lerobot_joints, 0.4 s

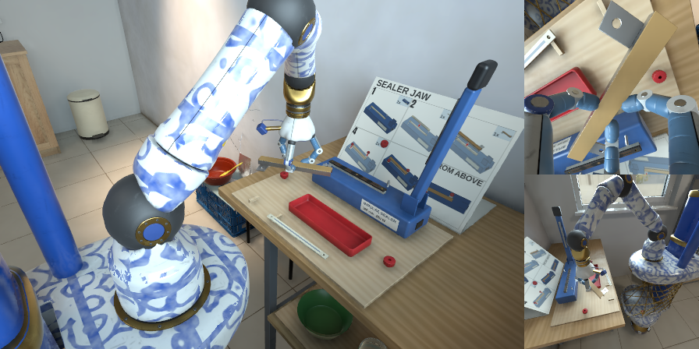R joints 9 40 41 98 -31 55 14, 510 172 866, -1 0 -100, 86 50 -1, 29, tips 0 -24 132, 18 11 133, -19 12 131. Torso joints 478. Base. Camera -44 -425 1355, 50 68 -54, 80 -60 -1
{"j1.pos": 8.8, "j2.pos": 40.0, "j3.pos": 41.4, "j4.pos": 97.6, "j5.pos": -31.1, "j6.pos": 54.8, "j7.pos": 14.2, "grip.pos": 20, "thumb_x.pos": 0.0, "thumb_y.pos": -24.4, "thumb_z.pos": 132.4, "index_x.pos": 17.7, "index_y.pos": 10.9, "index_z.pos": 132.5, "middle_x.pos": -19.0, "middle_y.pos": 11.6, "middle_z.pos": 131.2, "t1.pos": 478.5, "forward.pos": 0.0, "left.pos": 0.0, "turn_left.pos": 0.0}

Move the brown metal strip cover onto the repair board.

{"j1.pos": 0.9, "j2.pos": 46.2, "j3.pos": 40.0, "j4.pos": 99.8, "j5.pos": -37.5, "j6.pos": 48.5, "j7.pos": 16.3, "grip.pos": 10, "thumb_x.pos": 0.0, "thumb_y.pos": -22.0, "thumb_z.pos": 131.4, "index_x.pos": 16.6, "index_y.pos": 8.4, "index_z.pos": 131.7, "middle_x.pos": -18.3, "middle_y.pos": 10.1, "middle_z.pos": 130.7, "t1.pos": 479.5, "forward.pos": 0.0, "left.pos": 0.0, "turn_left.pos": 0.0}
